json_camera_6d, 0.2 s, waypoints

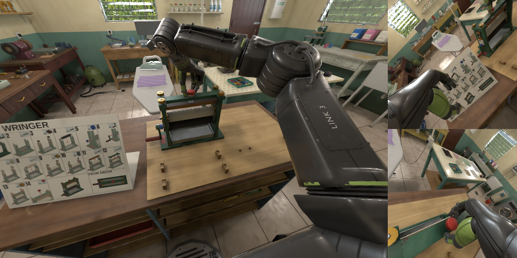R -17 -159 542, 0 75 66, 59 -54 61, 42, tips 15 19 124, 24 75 125, 6 76 126, -10 40 62, -22 39 57. L -407 42 232, 0 74 67, 1 67 -74, 40, tips 14 -20 124, 24 -74 126, 7 -75 125, -10 -40 66, -22 -40 59. Base. Head -16 42. Camera 527, 0 -74 -67
{"right": {"position": [-0.017, -0.159, 0.542], "rotation": [-0.810, -0.388, 0.440, 0.586, -0.536, 0.607], "gripper": 0.042, "thumb": [0.015, 0.019, 0.124], "index": [0.024, 0.075, 0.125], "middle": [0.006, 0.076, 0.126], "ring": [-0.010, 0.040, 0.062], "little": [-0.022, 0.039, 0.057]}, "left": {"position": [-0.407, 0.042, 0.232], "rotation": [1.000, -0.013, 0.009, 0.015, 0.668, -0.744], "gripper": 0.040, "thumb": [0.014, -0.020, 0.124], "index": [0.024, -0.074, 0.126], "middle": [0.007, -0.075, 0.125], "ring": [-0.010, -0.040, 0.066], "little": [-0.022, -0.040, 0.059]}, "base": [0.000, 0.000, 0.000], "head": [-0.274, 0.733]}

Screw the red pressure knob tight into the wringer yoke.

{"right": {"position": [-0.015, -0.159, 0.541], "rotation": [-0.982, -0.131, 0.137, 0.189, -0.655, 0.731], "gripper": 0.041, "thumb": [0.015, 0.019, 0.124], "index": [0.024, 0.076, 0.125], "middle": [0.006, 0.075, 0.126], "ring": [-0.010, 0.040, 0.064], "little": [-0.021, 0.039, 0.058]}, "left": {"position": [-0.405, 0.041, 0.232], "rotation": [1.000, -0.010, 0.010, 0.015, 0.668, -0.744], "gripper": 0.040, "thumb": [0.015, -0.019, 0.124], "index": [0.024, -0.074, 0.126], "middle": [0.007, -0.075, 0.125], "ring": [-0.010, -0.040, 0.065], "little": [-0.021, -0.040, 0.059]}, "base": [0.000, 0.000, 0.000], "head": [-0.274, 0.733]}
